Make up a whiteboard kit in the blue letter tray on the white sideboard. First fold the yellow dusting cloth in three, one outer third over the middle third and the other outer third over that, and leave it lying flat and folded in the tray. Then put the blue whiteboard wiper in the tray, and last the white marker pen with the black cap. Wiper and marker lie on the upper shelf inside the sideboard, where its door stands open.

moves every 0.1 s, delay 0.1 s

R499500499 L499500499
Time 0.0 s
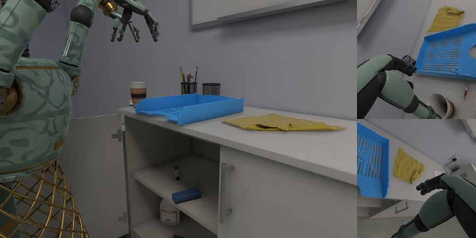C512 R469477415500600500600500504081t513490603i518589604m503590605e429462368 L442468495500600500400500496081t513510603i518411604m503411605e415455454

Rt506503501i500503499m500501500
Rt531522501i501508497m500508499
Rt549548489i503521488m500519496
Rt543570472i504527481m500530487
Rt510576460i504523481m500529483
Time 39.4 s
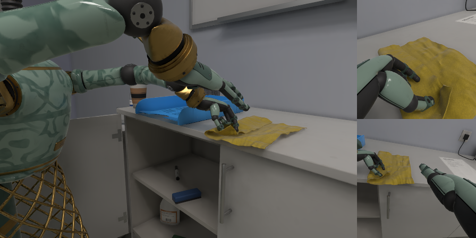C512 R504517345490584554597497524024t547587563i523620581m504627588e435498306 L530539403533583456418503443022t516484605i513436605m505464562e456501448

L486500520511501507500
L486501520511501507500t494502500
L486501520511500507500e499497505
L486501520511500507500t494502500e499498505
L486502519511501508500t494501499
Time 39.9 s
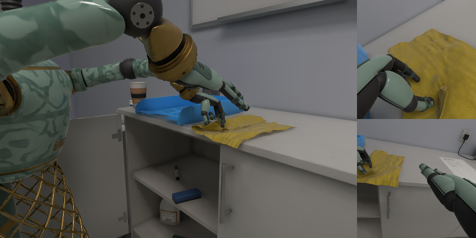C512 R504517345490584554597497524024t547587563i523620581m504627588e435498306 L523539413521594473417503444022t514485605i513436605m505464562e454497453

L487500518510501507500t494501499
L492491511506501504500t494501499
L498482503501500500500t499500500
L503482494496499497500t503494500i500505500
L506488488492500494500t504489499i501511498m500500498
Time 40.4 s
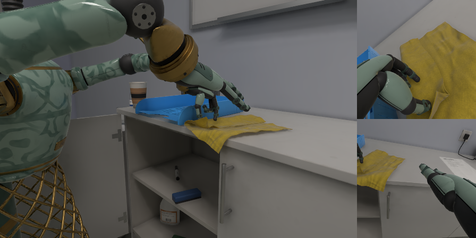C512 R504517345490584554597497524024t547587563i523620581m504627588e434498306 L521533417516596479417502445022t510485604i513437605m505464562e453493454

L509494483489500492500t503498500i500502500m500500501
L511498481487499492500i499497500m500500501
L512499480486499491500i499495501
L512499479486499491500e504513491
L512500479486499491500e504515490
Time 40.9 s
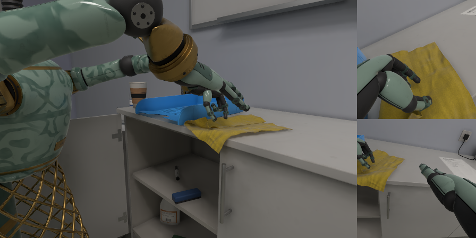C512 R504517345490584554597497524024t547587563i523620581m504627588e434498306 L528531405530585458418501443019t513482604i512439605m506464563e454496451

L512500480486499491500e504514489
L512500480486500491500
L511500481487500491500
L506500489492499494500
L501500497
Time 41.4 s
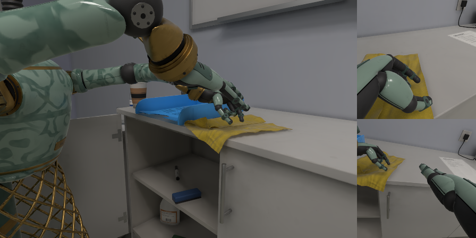C512 R504517345490584554597497524024t547587563i523620581m504627588e434498305 L535531394542568440418500442019t513482604i512438605m506464563e456502446

hold
hold
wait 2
L498499501
L499499501
hold
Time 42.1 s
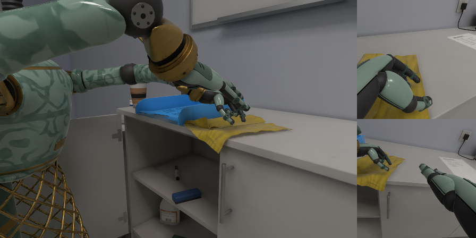C512 R504517345490584554597497524024t547587563i523620581m504627588e434498305 L535531394543568440418500442019t513482604i512438605m506464563e456502445

hold
hold
L496499509505503503500t500505500i500496500
L494497518511506506500
L493497521513507507500
L492497520513507507500
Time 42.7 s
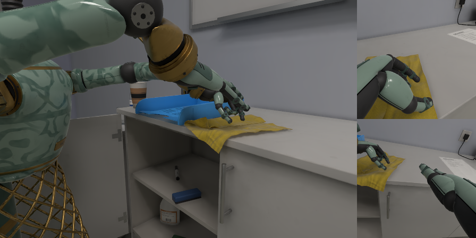C512 R504517345490584554597497524024t547587563i523620581m504627588e434498305 L534530399535576446415501447024t513486604i512435605m506464563e455499448

L492497520513507507500
L492497519513506507500
L492499518513506507500
L492502517512506506500
L491507513508504504500
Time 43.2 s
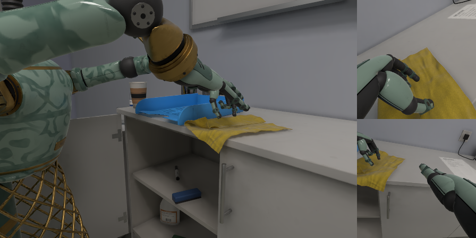C512 R504517345490584554597497524024t547587563i523620581m504627588e434498305 L530530409518591463409501458025t513487604i512435605m506464563e454496449

L490513509505502502500
L490516505e501509508
L490517502
L492515500
L494512500500499500500
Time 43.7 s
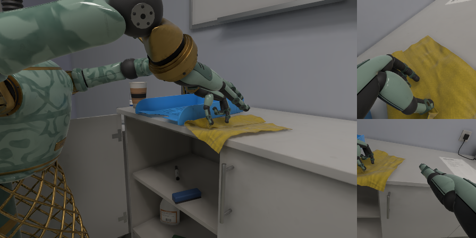C512 R504517345490584554597497524024t547587563i523620581m504627588e434498306 L526537413515594469408502461025t513487604i512435605m506464563e454498454

L498507504499495500500
L502503509499490500500
L505503511499488500500
L506503511499488499500t498499501
L506503511499488499500i500499500
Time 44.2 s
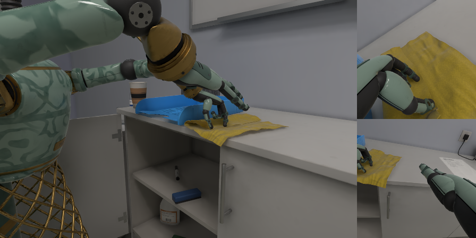C512 R504517345490584554597497524024t547587563i523620581m504627588e435498306 L527539415520593470414501448026t514488604i513435605m506464563e455499453

L505503511498488500500t498503500i500494500
L502502507496492501500t497512500i500484500
L498502502495497501500t497519499i500477499
L497502500496499501500t497520498i500476497
L497502500t499513498i500483496
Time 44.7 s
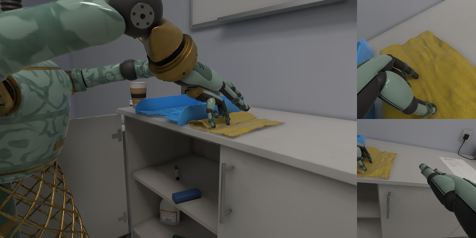C512 R504517345490584554597497524024t547587563i523620581m504627588e435498306 L529539418523591467422497437049t512502605i513418606m506464563e455499453

L496501499t501501500i499496499
L495501498t502490502i499509502m500500499
L495500499t501484503i499518504m500500497
L495500499t501484502i500521504
L496501499t501489501m500500497
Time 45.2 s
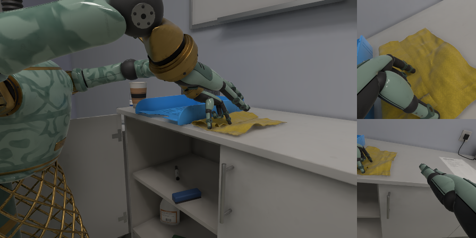C512 R504517345490584554597497524024t547587563i523620581m504627588e434498306 L527539417523591467422497437041t512496606i514422606m506463560e454498453

L496502498t501495500i500508501m500500497
L496502498t500501500i499502500
L496501498t500502500i499502500m500500497
L496494498t500497500i499507500e501501497
L496488497499500500500t500495499m500500497e500498497
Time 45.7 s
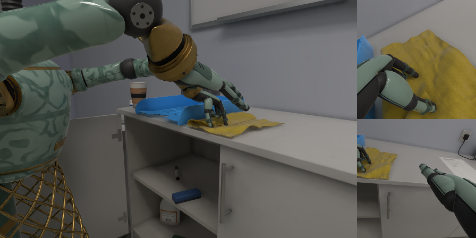C512 R504517345490584554597497524024t547587563i523620581m504627588e435498306 L526539416523591467422497437035t513492606i513426607m506463557e454498453

L499487493497501498500e500499496
L501490489495501496500t500497499i500503499m500500498
L503494487494501495500t500507499i500490498m500500508
L502497492t500499499i500498498
Lt500497499i500506499
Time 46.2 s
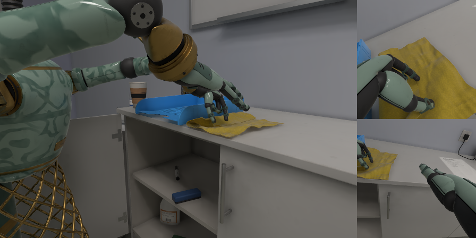C512 R504517345490584554597497524024t547587563i523620581m504627588e434498305 L527533411527588460421496438031t513490605i513429606m506464558e454497452

Lt500496500
Lt500495500i500505500
Lt500497500i500502500
Lt500491499i501507499m500500498
Lt500499500i500502500m499500500
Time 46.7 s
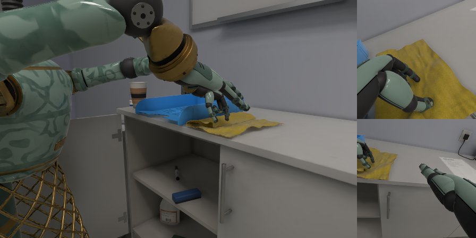C512 R504517345490584554597497524024t547587563i523620581m504627588e434498305 L528533411527587460421496438021t513484605i513437605m506463562e454497452

L500500497499500499500t499500500
L503499487495501495500m500500501
L506499479492502492500
L507499476491503491500
L508499477490503491500
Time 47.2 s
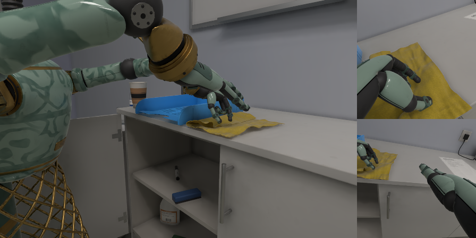C512 R504517345490584554597497524024t547587563i523620581m504627588e434498305 L530533403533581452420498440019t513483605i513439605m505463562e455499448

L508498477490503491500
L506499481492502493500
L502499490496501496500
hold
hold
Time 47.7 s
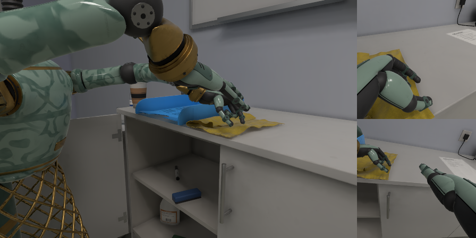C512 R504517345490584554597497524024t547587563i523620581m504627588e434498305 L534532393540570441417500443019t513483605i513439605m505463562e456501444

hold
L497508502
L496515503501500501500
L496516504502500501500
L497513504
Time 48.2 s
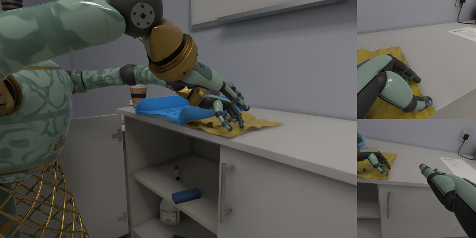C512 R504517345490584554597497524024t547587563i523620581m504627588e434498305 L534538394539572443417500444019t513483605i513439605m505463562e456503445

L497510503
L497508502t500495500i500504500
L499504502t500494500i500505500
Li500505500
L501503502t499495500i500506500
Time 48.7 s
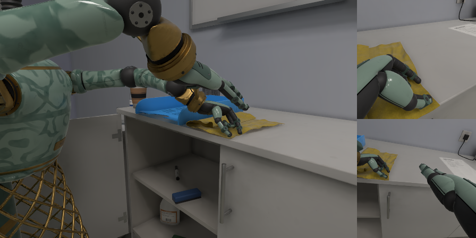C512 R504517345490584554597497524024t547587563i523620581m504627588e434498306 L534540395540572443418500443014t514479605i513442606m505463562e456505445

L501503502t498495500i499506500
L501503502500500501500t498495500i499506500
L501503502t498494500i500507500
L501503502t498494499i500507499
Lt499493499i501508499
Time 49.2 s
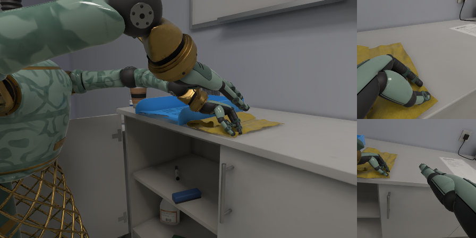C512 R504517345490584554597497524024t547587563i523620581m504627588e435498306 L535540396539572443418500443004t514473605i513449606m505463562e456505445

L500503501t499494499i501507499
L500503502i501506500
L500502502t498496500i500505499
L501502502t498495500i500505499
Li500506498
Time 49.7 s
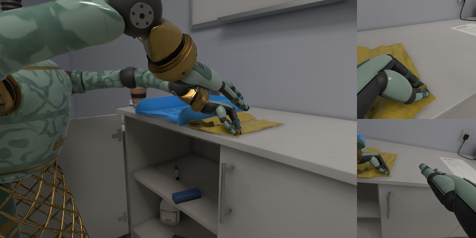C512 R504517345490584554597497524024t547587563i523620581m504627588e435498306 L536540397539572442417500444000t515469605i514456606m505463562e456505444

L499500502501499500500t498492499
L497489503506496501500t498493499i500503499e500496491
L494476505511493502500t499490496i502509497m500500499e498487486
L490469510514491502500t500485494i503515494m500500497e497481485
L487470515514490502500t499489496i502512496
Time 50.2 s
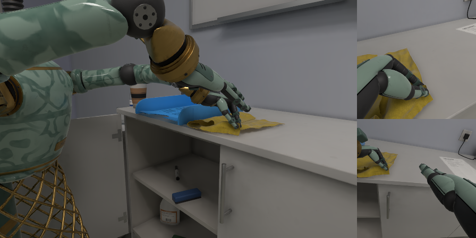C512 R504517345490584554597497524024t547587563i523620581m504627588e434498306 L535532399542580457423506436000t515467605i516455606m505463561e455500441

L485476518514490503500i500511496m500500497
L484484521515490503500i499512495m500500497
L483491522515490503500t500487496i501513495
L481497522514490503500t501486495i502515494m500500497
L478502522513491502500t501485494i502516493
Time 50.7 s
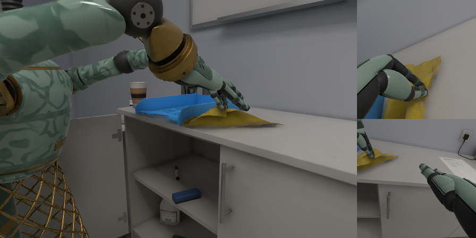C512 R504517345490584554597497524024t547587563i523620581m504627588e434498306 L526524412543590492437523426000t513466605i514455606m505463556e453491440

L477506523511493502500t501484494i503518493m500500498
L478509522508496504500m500500498e500500515
L480512518505499506500m500500498
L487514512501504509500m500499498
L493514507499508512500
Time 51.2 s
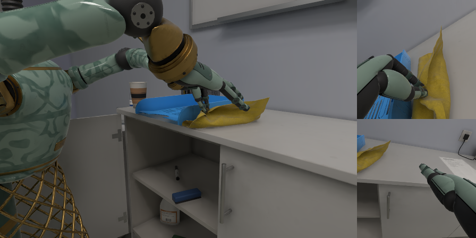C512 R504517345490584554597497524024t547587563i523620581m504627588e434498306 L517529421535594502436526428000t513467605i514456606m505463554e452490449

L496514505498511513500t501485494i503515494
L498513504497511512500t501489496i502511496
L498508502498506508500t501491497i502509497
L498503501499502503500m500500501
hold
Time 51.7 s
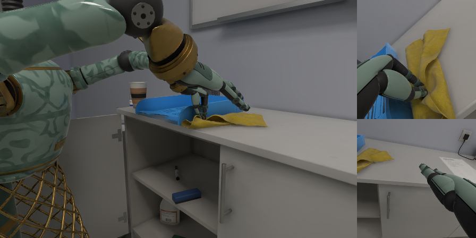C512 R504517345490584554597497524024t547587563i523620581m504627588e434498306 L515535423518598496423512437000t513467605i514455606m505462553e452491453

Lt500491497
hold
Lm500500501
L499500501
L500500501
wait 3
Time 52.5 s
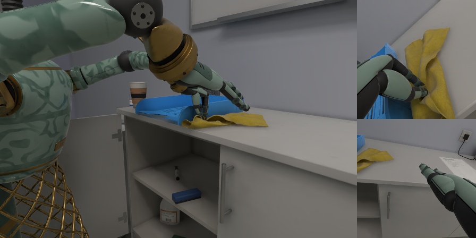C512 R504517345490584554597497524024t547587563i523620581m504627588e434498306 L516535423518598496423512437000t513467605i515455606m505462555e453491453

L498499501t500493498i500508498m500501501
L497499501501500500500t500502499i499498499m500501503
L497499502501500501500t499513500i498487500m500501506
L498499502t500515499i499480500m500501506
L498498502501500501500t500514499i499481499m500500505
Lt500507500i500492499m500500502
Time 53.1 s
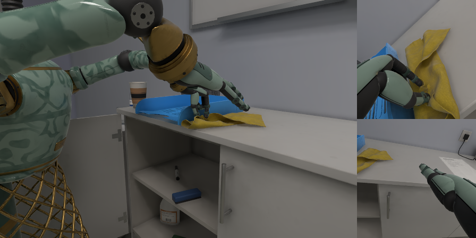C512 R504517345490584554597497524024t547587563i523620581m504627588e434498306 L515534423517599497423512437016t513480605i513440606m505464562e452491453

L497499502502499502500t500503500
L496498503503499503500
L496497503504499503500
L496497503505499504500
L497494503505500504500
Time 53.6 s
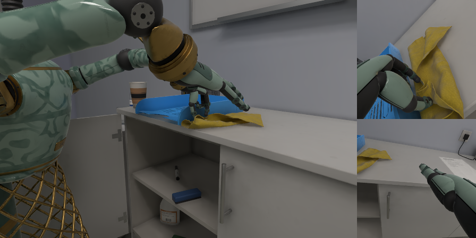C512 R504517345490584554597497524024t547587563i523620581m504627588e434498306 L514533424511599504424511437019t513483605i513438605m505464562e452490450

L497488503504500503500
L498480503
L498475502
L498483501500500500500
L498494501
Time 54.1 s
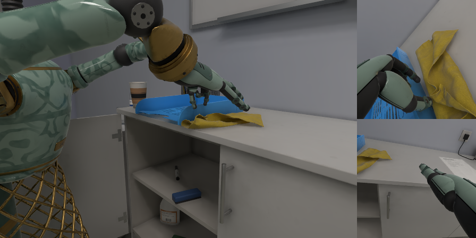C512 R504517345490584554597497524024t547587563i523620581m504627588e434498306 L513524425509599508423512437019t513483605i513438605m505464562e451486447

hold
hold
L503504501499503501500t500495500i500505500
L507508501498507502500t500494500e505511501
L508510501497508502500t500494500i500505500
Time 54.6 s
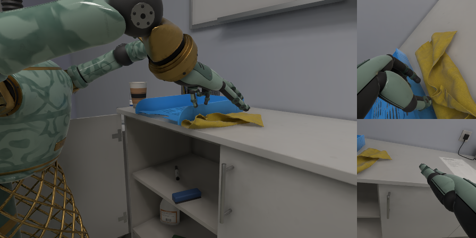C512 R504517345490584554597497524024t547587563i523620581m504627588e434498306 L515525425507600506420509441015t513480605i513441606m505464562e452487448

L508510502496508502500t500495500i500506500
L508510502496508503500t500496500i500506500
L508509501497508502500t500500499i500502500
L508509501497508502500t500495499i500506499
L507509501497508502500t500498500i500501500
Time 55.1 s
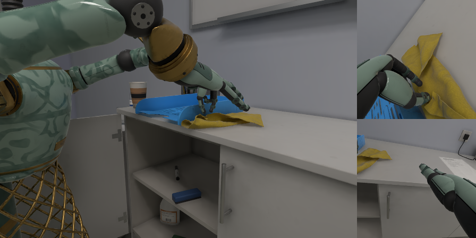C512 R504517345490584554597497524024t547587563i523620581m504627588e434498305 L521530425502600499412502453006t513475604i513448605m505464562e453491449

L504506501498505501500t500496499i501505498
Lt500492498i501509497m500500498
Lt500500501i500498500m500499500
Lm500500501
Lt500504501i499494502
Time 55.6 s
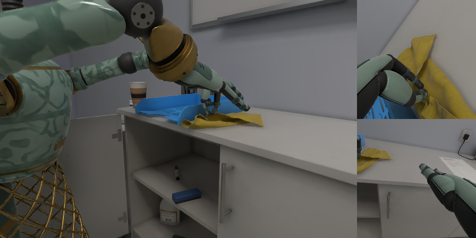C512 R504517345490584554597497524024t547587563i523620581m504627588e434498305 L522532425501600497410500457001t513471604i514451604m505463562e454493449

hold
L496503501
L494508500
L493511500
L495512500
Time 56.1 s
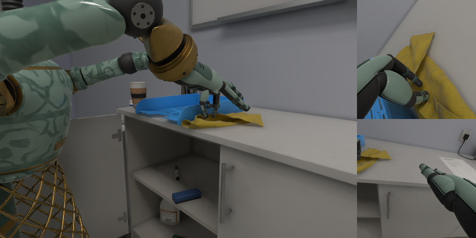C512 R504517345490584554597497524024t547587563i523620581m504627588e434498305 L521535424501600497410500457004t513473604i513448605m505464563e454493451

L497512501499500500500
L498511501
L497508501t500509500i500492500
L496504500t500518500i500483500
L496503500t500531499i500472499
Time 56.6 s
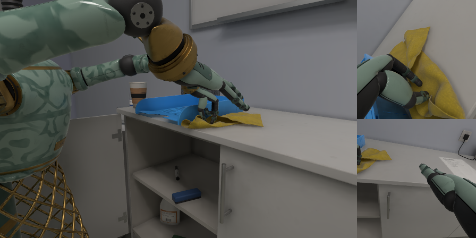C512 R504517345490584554597497524024t547587563i523620581m504627588e434498305 L520539424502600497410500457010t513476604i513444605m505464563e454495452

L496503500t500533498i500470498
L496503500t499529497i500475497
L496503499t500520497i501485497
L496501499t501510498i500493498
L495500499t500493502i500509502m500500499
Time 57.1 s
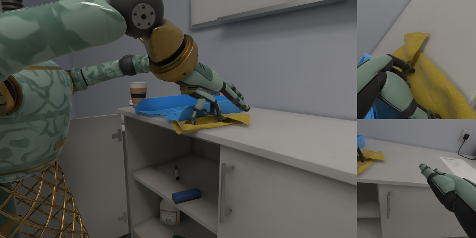C512 R504517345490584554597497524024t547587563i523620581m504627588e434498306 L519540424501600497410500457063t513512602i513410602m505464563e454494453

L495500500t500481503i500519503m500500498
L495500500t500475503i500524503m500500497
L496501500i500518502m500500497
L497502500t500486500i500511500m500500497
L497503500t500491499m500500497e501505500
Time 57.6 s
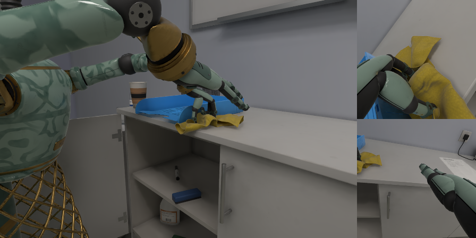C512 R504517345490584554597497524024t547587563i523620581m504627588e435498306 L517539423501600496410500457029t513491605i513434606m505464559e453494453

L497503500t500493499i500504499
L496503500m500500497
L496503500m500499498
L496503500i500502500m500499500
L496503499m500500502
